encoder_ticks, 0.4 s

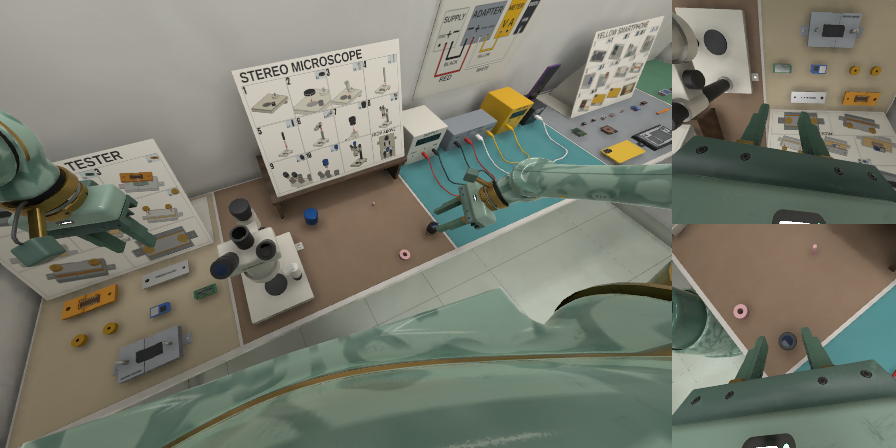R joints 73 85 -106 101 136 -42 -71, 374 -393 80, 21 53 -82, 92 -38 0, 48. L joints 92 63 -85 123 124 -111 -89, 406 275 249, 1 0 -100, 7 100 0, 41. Torso joints 335. Base. Camera 133 -19 604, 50 -15 -85, -28 -96 0
2883,3019,843,3195,3591,1569,1238,48,3096,2768,1079,3442,3457,781,1038,41,335,0,0,2048

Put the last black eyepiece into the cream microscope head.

2872,3007,842,3181,3600,1579,1221,48,3095,2767,1079,3442,3455,781,1038,41,335,0,0,2048
